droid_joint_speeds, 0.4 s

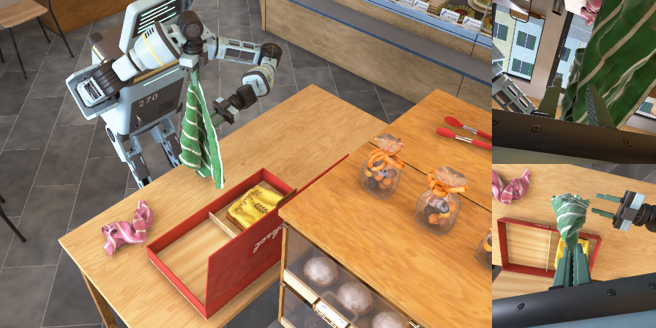R joints 151 10 -83 65 -60 116 -139, 455 -43 511, 0 0 -100, -41 91 0, 2. L joints 92 53 -78 122 140 -27 -59, 402 22 260, -3 -99 -17, 99 -1 -11, 34. Torso joints 435. Base. Camera 1579 -834 1433, -54 48 -69, 68 73 -2

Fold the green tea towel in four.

[0.00, 0.00, 0.00, 0.00, 0.00, 0.00, 0.00, 0.95, 0.06, -0.18, -0.12, -0.03, -0.16, 0.16, 0.14, 0.69, 0.000, 0.000, 0.000, 0.000]
